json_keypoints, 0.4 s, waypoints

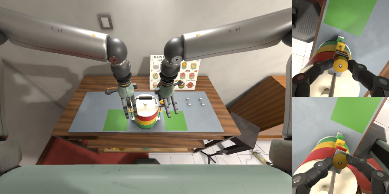R 459 -95 232, -1 0 -100, -89 -47 1, 21, tips 0 -21 144, 23 97 134, 0 18 146, -23 96 135. L 457 98 232, -1 1 -100, 96 27 -1, 20, tips 0 20 145, 23 -96 135, 0 -18 146, -23 -98 133. Base. Head 0 52. Camera 131 0 698, 61 0 -79, 0 -100 0
{"right": {"points": [459.4, -95.0, 352.3, 476.6, -85.8, 232.1, 440.7, -104.7, 232.4], "thumb": [0.0, -20.5, 144.5], "index": [23.0, 96.9, 134.0], "middle": [0.0, 17.8, 146.2], "ring": [-23.0, 95.7, 135.1]}, "left": {"points": [458.3, 96.9, 351.9, 476.7, 103.4, 231.8, 437.8, 92.4, 232.0], "thumb": [0.0, 20.2, 144.8], "index": [23.0, -95.7, 134.5], "middle": [0.0, -17.9, 146.2], "ring": [-23.0, -97.7, 133.2]}, "base": [0.0, 0.0, 0.000], "head": [-0.001, 0.907]}

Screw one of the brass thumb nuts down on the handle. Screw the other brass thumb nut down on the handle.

{"right": {"points": [460.0, -94.7, 352.3, 470.6, -100.4, 232.2, 446.8, -90.1, 232.4], "thumb": [0.0, -10.6, 141.0], "index": [23.0, 88.1, 140.5], "middle": [0.0, 0.3, 139.1], "ring": [-23.0, 87.9, 140.0]}, "left": {"points": [458.2, 96.1, 352.3, 468.1, 89.8, 232.2, 447.2, 104.6, 232.4], "thumb": [0.0, 9.1, 141.2], "index": [23.0, -86.1, 140.8], "middle": [0.0, -0.9, 139.6], "ring": [-23.0, -88.6, 140.2]}, "head": [0.001, 0.907]}
